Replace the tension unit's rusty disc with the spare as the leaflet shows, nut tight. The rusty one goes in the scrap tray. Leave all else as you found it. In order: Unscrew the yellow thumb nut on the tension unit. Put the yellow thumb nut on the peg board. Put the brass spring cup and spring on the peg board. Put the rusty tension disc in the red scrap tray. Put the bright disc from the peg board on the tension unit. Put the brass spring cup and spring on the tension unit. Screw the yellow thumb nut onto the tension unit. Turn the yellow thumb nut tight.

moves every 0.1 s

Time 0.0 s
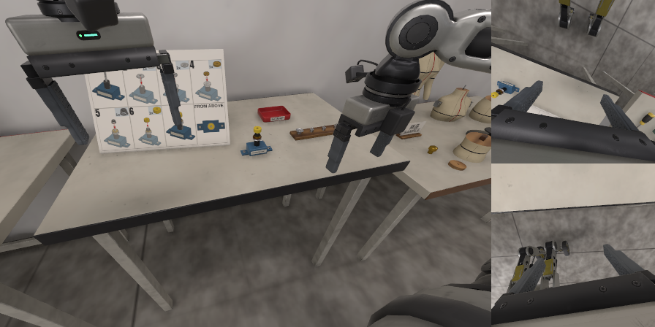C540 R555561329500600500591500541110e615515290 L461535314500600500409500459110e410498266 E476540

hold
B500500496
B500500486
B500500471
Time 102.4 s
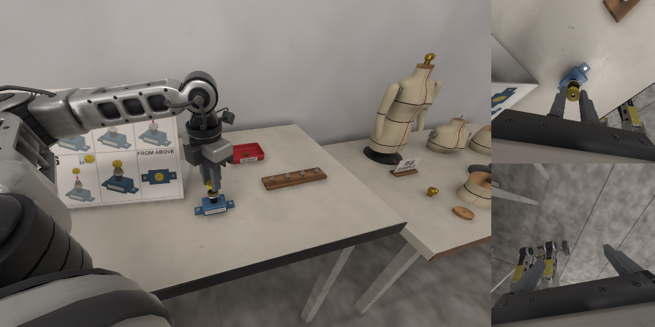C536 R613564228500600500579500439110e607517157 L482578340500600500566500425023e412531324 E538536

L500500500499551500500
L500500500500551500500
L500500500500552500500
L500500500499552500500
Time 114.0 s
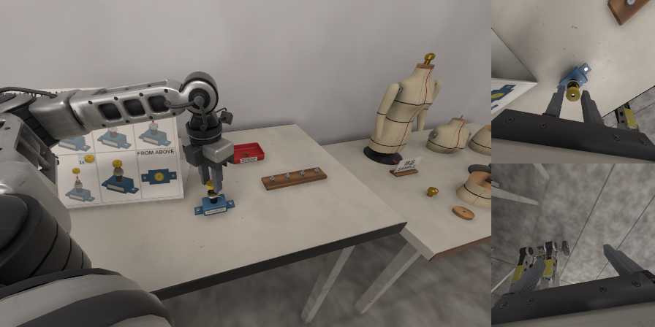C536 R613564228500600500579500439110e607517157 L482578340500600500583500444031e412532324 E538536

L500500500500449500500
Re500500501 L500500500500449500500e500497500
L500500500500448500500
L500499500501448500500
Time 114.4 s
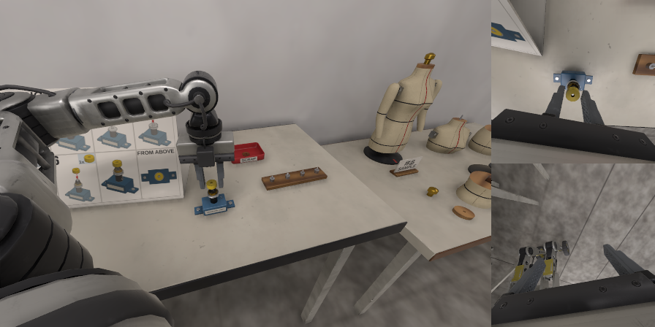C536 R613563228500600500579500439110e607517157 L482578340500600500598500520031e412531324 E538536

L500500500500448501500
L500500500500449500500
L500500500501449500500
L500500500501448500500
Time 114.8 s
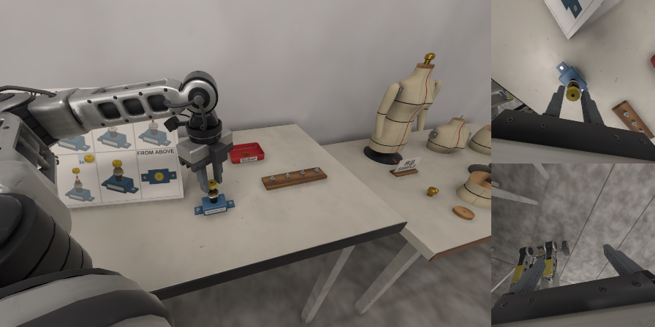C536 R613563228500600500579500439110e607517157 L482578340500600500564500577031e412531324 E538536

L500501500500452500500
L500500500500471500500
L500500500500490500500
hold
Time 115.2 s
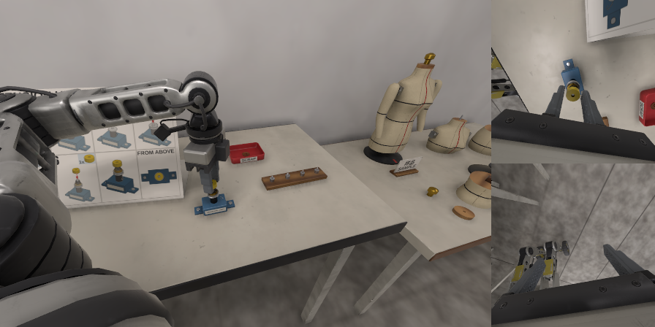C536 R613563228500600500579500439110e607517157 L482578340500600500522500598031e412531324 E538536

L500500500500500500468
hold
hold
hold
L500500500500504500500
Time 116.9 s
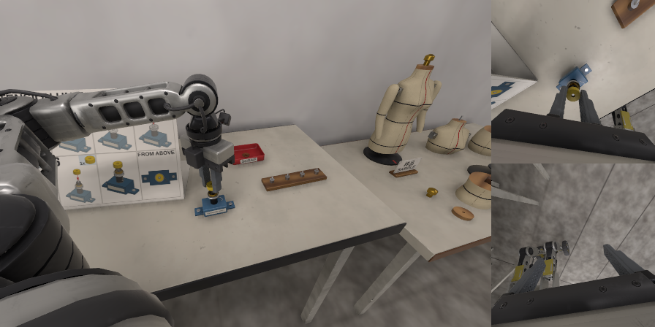C536 R613564228500600500579500439110e607518157 L482579340500600500574500433023e412533324 E538536

L500500500500551500500
Re499500500 L500500500500551500500e500497500
L500500500500552500500
L500500500499552500500
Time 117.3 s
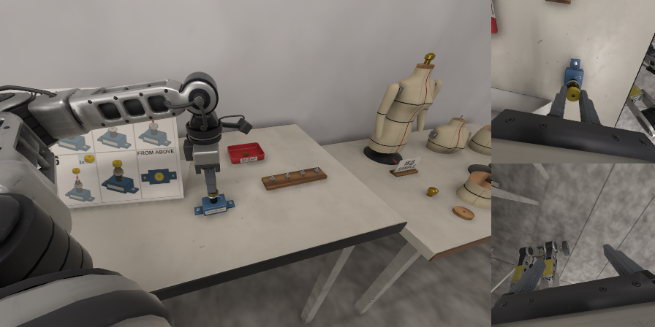C536 R613564228500600500579500439110e607517157 L482578340500600500505500400023e412531324 E538536

L500500500499551500500
L500500500499551500500
L500500500499551500500
L500500500499551500500
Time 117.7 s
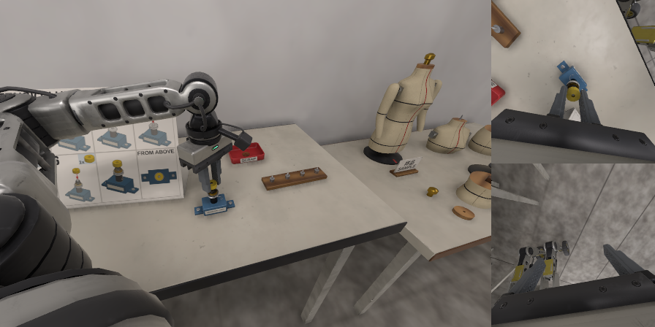C536 R613564228500600500579500439110e607517157 L482578340500600500434500425023e412532324 E538536

L500500500499552500500
L500500500499550501500
L500500500500541501500
L500500500500532500500
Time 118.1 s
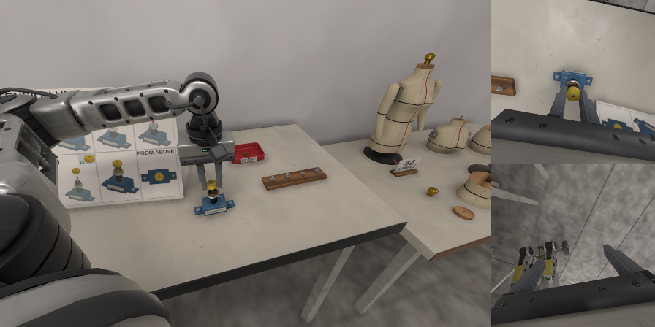C536 R613564228500600500579500439110e607517157 L482578340500600500401500487023e412532324 E538536

Re500500501 L500500500499527500500e500497500
L500500500499526500500
L500500500500527500500
L500500500500526500500
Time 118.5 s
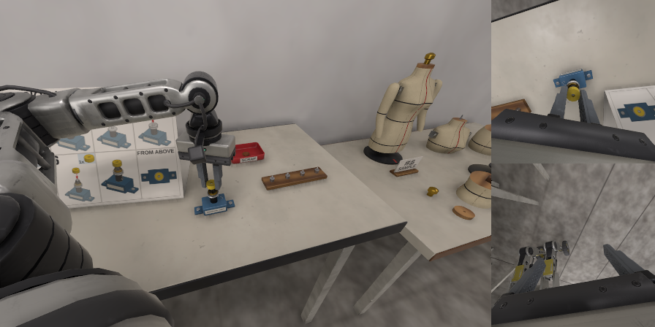C536 R613563228500600500579500439110e607517157 L482578340500600500404500526022e412531324 E538536

L500500500500516500500
L500500500500506500500
hold
hold
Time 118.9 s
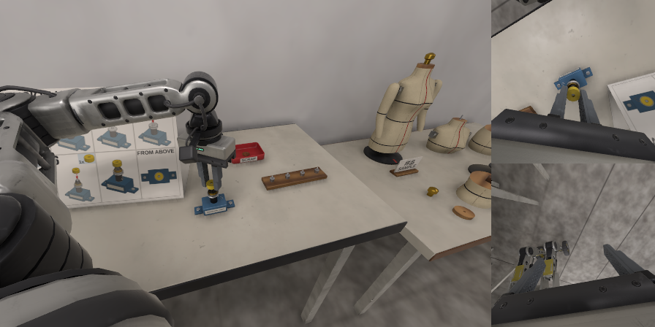C536 R613563228500600500579500439110e607517157 L482578340500600500408500539022e412531324 E538536

L500500500500502500528
hold
hold
hold
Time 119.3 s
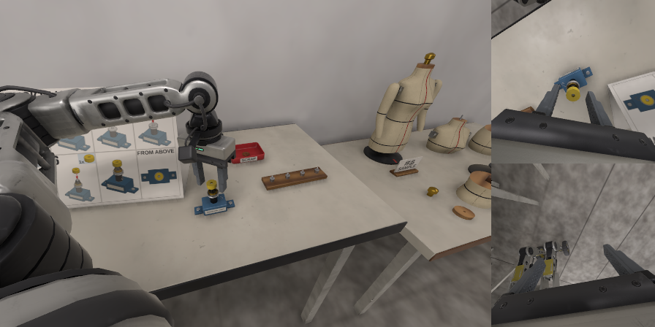C536 R613563228500600500579500439110e607517157 L482578340500600500408500540050e412531324 E538536

L500497500
L500493500
L500485500
L499475499
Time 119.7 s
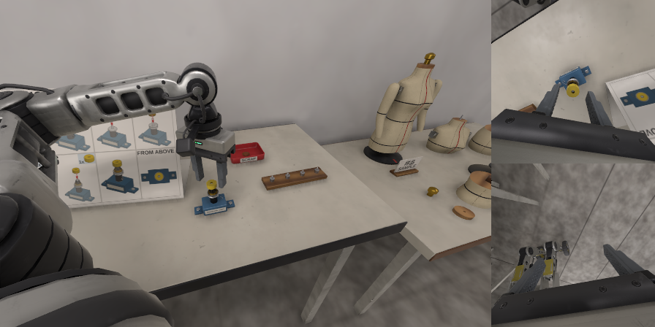C536 R613563228500600500579500439110e607517157 L482573340500600500409500540050e412531324 E538536

L496469492
L490468482
L485472476
L485479474
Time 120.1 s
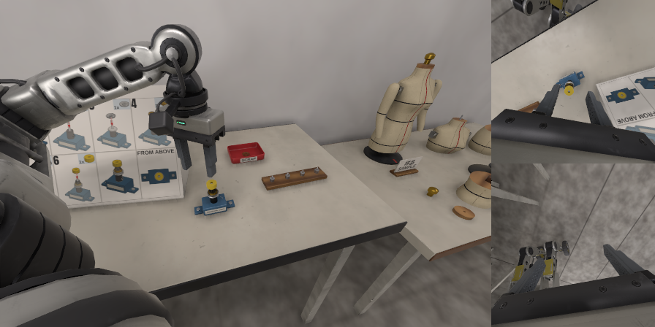C536 R613563228500600500579500439110e607517157 L477560332500600500409500540050e410529322 E538536

L488486478
L492492486
L495496493
L498499497
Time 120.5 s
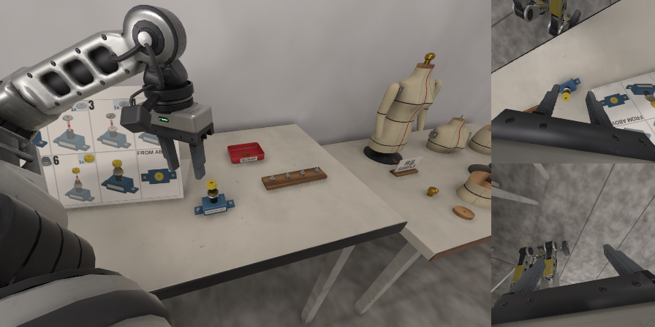C536 R613563228500600500579500439110e607517157 L474557326500600500409500540050e407529320 E538536

hold
L500500500
hold
hold
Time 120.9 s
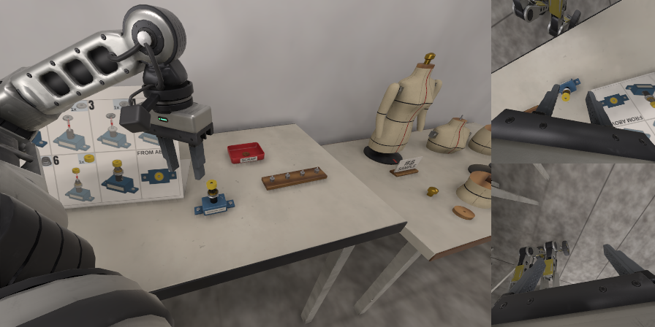C536 R613563228500600500579500439110e607517157 L474557326500600500409500540050e407529320 E538536

hold
hold
hold
hold
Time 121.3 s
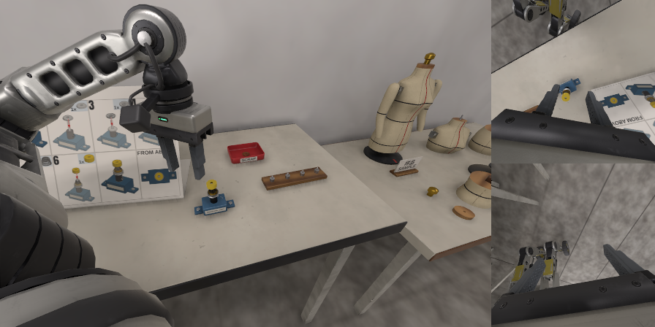C536 R613563228500600500579500439110e607517157 L474557326500600500409500540050e407529320 E538536

done
